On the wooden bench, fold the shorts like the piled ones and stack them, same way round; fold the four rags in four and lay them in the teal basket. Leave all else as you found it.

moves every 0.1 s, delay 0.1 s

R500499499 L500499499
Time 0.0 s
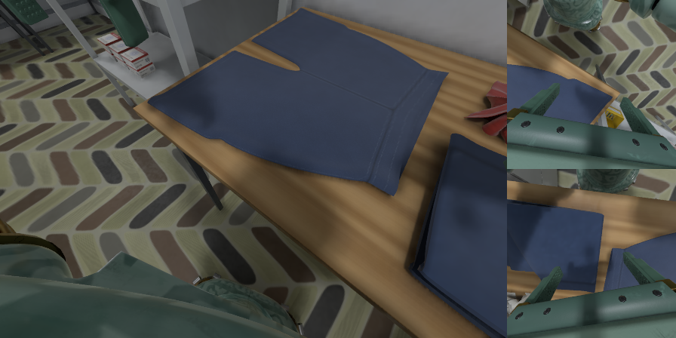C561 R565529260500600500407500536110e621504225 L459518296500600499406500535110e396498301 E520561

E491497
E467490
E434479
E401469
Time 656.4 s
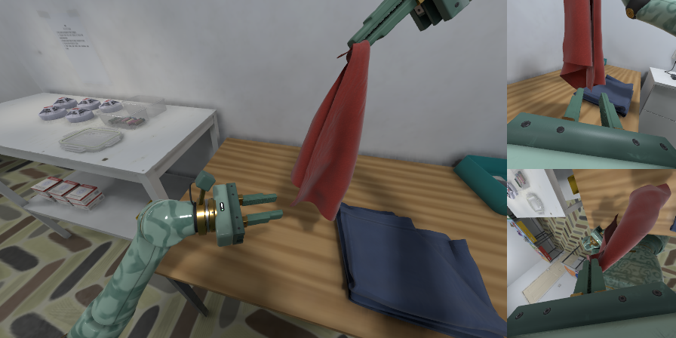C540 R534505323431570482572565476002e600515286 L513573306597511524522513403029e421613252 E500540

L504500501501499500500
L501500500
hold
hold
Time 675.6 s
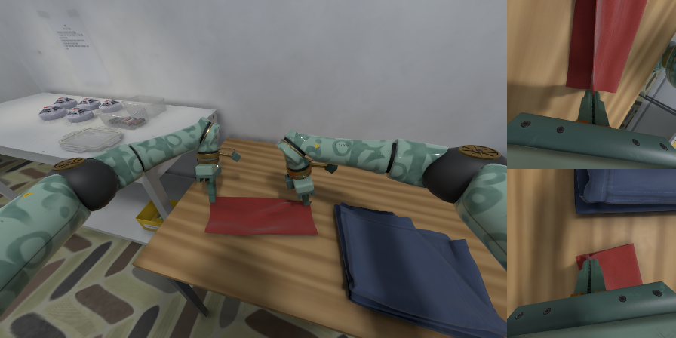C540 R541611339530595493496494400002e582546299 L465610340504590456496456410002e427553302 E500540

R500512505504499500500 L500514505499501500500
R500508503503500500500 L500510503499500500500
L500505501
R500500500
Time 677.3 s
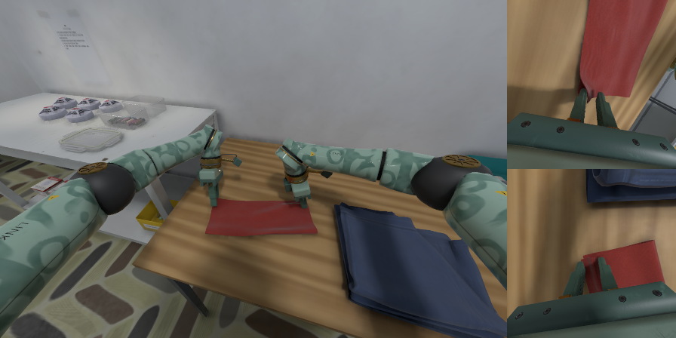C540 R542618344531595499497500400025e580550299 L465616342503590457496457410018e432555302 E500540

hold
R500496500500500500503 L499498502503500500500
R500491500500500501505 L498495504507500500503
R500487500500499503500 L497492505511500500500e477502496
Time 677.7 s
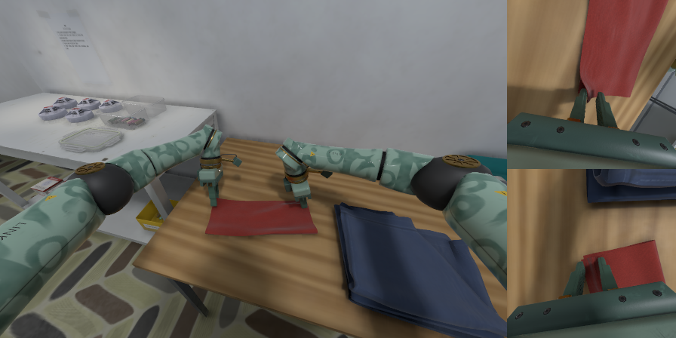C540 R542617344531595499497500400029e580550299 L465616343503591459496459409018e430555302 E500540

R500485500500497503504 L496490506513500500500e474502495
R499484500499495503500 L496488505513500500500
R498485500498493503504 L496488503510501499500
R497486500498490503500 L495487501507502498500
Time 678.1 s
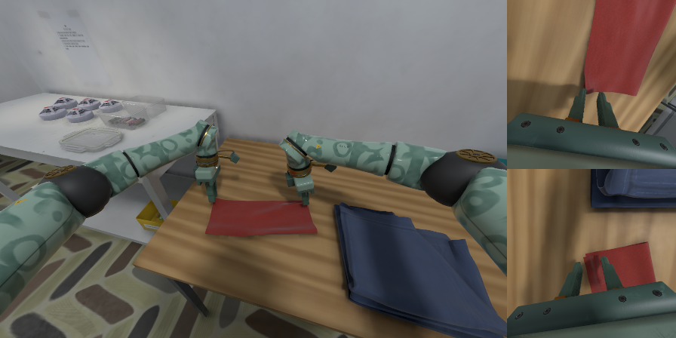C540 R541611345527596500501499400034e582547299 L463612345503597476496476403021e420555300 E500540

R495487498497488503504 L496487499505503498503
R493487498497486503500 L496487498505503498500
R491487497497486504505 L496486498505503498500
R490488497498486503500 L496485498504503498500
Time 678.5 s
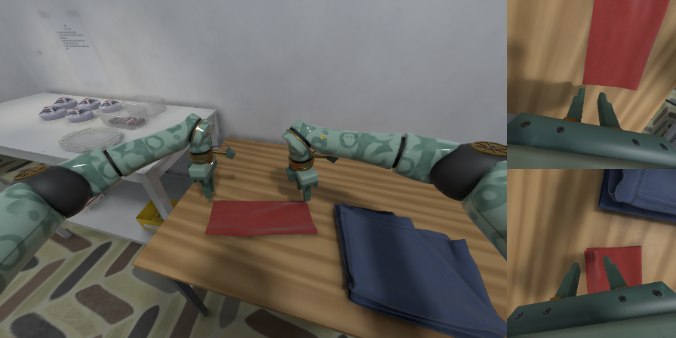C540 R539606344522598500519496402042e583543299 L461607345505599485492486401024e413554298 E500540

R489488496498486503504 L496484497504504498500
R488489496497486503500 L496485496504504498500
R488490496497486503505 L496485496504503498503
R487490496498486503500 L495484496504503498500
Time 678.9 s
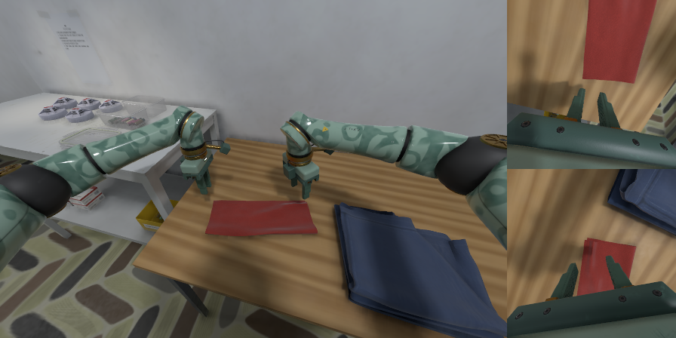C540 R535601343517599501540494409051e583540299 L460601344507599492486493401024e407551296 E500540

R487490496498486503504 L495483496504503498500
R487492496497486503500 L496483495504504498500
R488494496497486503503 L495484495504504498500
R488494496498486503500 L495483495503505498500
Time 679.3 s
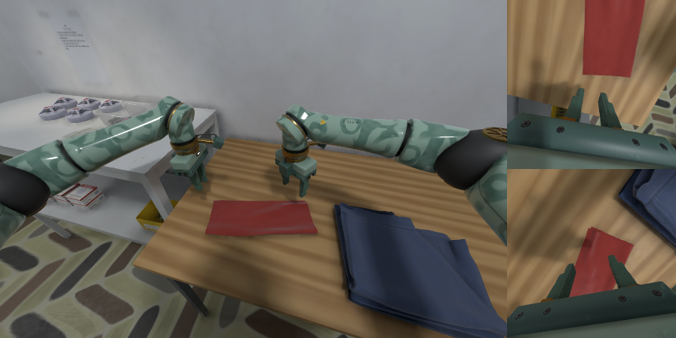C540 R529597342512599500559493420060e582538299 L458594343510600498481500402027e401549294 E500540

R488494495499486503503 L495482494501506497503
R488495495500486502500 L494482492500507497500
R487495495500486502503 L493483491499507497500
R487495495499485502500 L492482490500507498500
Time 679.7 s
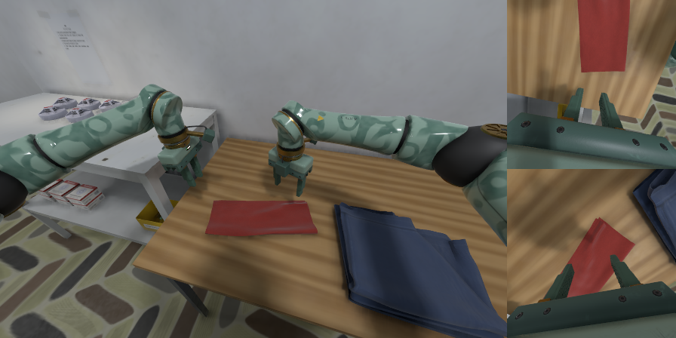C540 R523594340508600501577494436069e580536300 L455586340514599499471503404030e395545291 E500540

R488496495499486502504 L492482488500507498500e489495493
R487496494499486502500 L492481487500506497500
R486496494499486502500 L492481486500506497503
R486496494500485502500 L491480485500507497500
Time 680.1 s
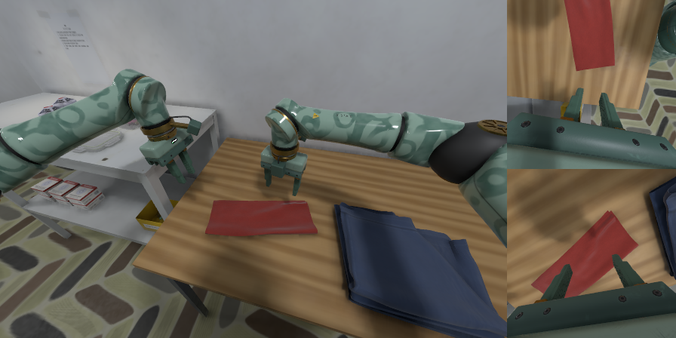C540 R518593338505600501588496452073e578535300 L452579335517598498463505407030e392543288 E500540

R486496494500485502506 L491480484499507497500
R485497494499486502500 L491480483499507498500
R485498494499486502503 L491480482500507498500
R485498494499486502500 L490479482500507497500
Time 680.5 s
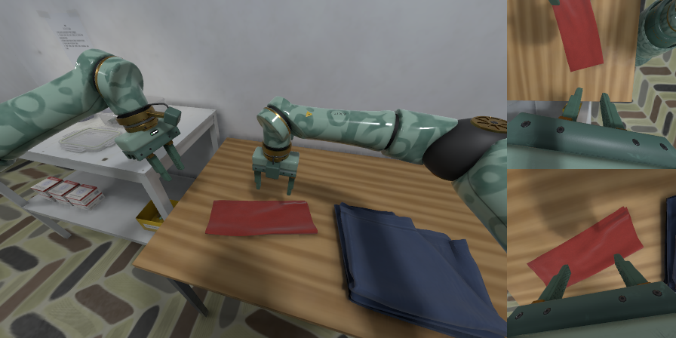C540 R512591335502600501596498473079e575534301 L448570329521598496453506412033e386539284 E500540

R485498494500486502500 L490480482500507497503
R488498495500489502500 L492483485500506498500
R491499496500492501500 L494488489500504499500
L497494494
